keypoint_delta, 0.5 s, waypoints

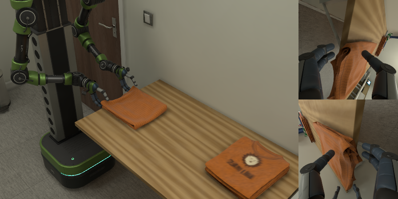R -282 1302 1818, 63 65 -44, -53 76 37, 66, tips 0 -42 146, 12 41 147, -12 41 147. L -114 1301 1982, 62 64 -45, 52 -77 -38, 65, tips 0 42 146, 12 -41 147, -12 -41 147. Base. Camera 2109, 0 58 82, 100 0 0

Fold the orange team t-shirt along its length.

R505490493500502504505495500t500500500i500500500m500501500 L508496491502497498498504502t500500500i500500500m500500500 B500500500
